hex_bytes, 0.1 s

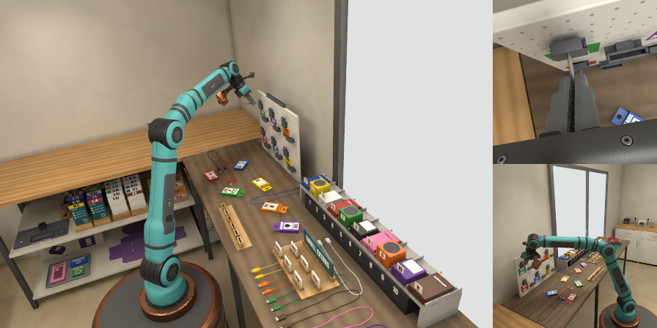R -34 652 1871, 46 87 17, 34 0 -94, 3. Camera 1759, -5 48 88, 99 11 0

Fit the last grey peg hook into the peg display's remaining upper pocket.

800800800800800800D84
